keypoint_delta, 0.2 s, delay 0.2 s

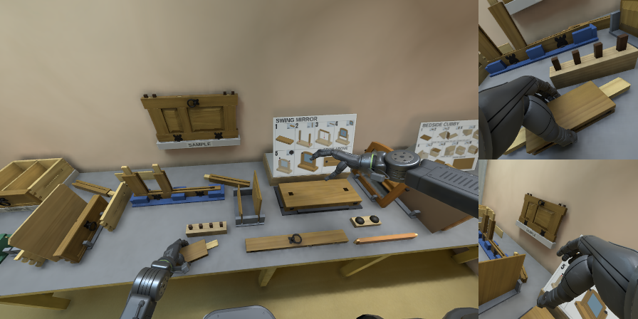R 287 409 393, -56 82 12, -46 -42 78, 71, tips 13 -2 105, 18 81 105, 3 81 105, -11 81 102, -23 80 90. L -204 692 202, 32 94 13, 37 0 -93, 60, tips 13 -4 105, 18 -76 106, 3 -76 105, -11 -76 102, -23 -77 91. Base. Head -5 43. Camera 714, 0 68 73, 100 0 0

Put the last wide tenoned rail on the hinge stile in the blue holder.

R500500500502502496498498503t499499500m500500500r500501500l499502499 L500503500492501519507501481t501474497i500515499m500510499r500507500l500505502
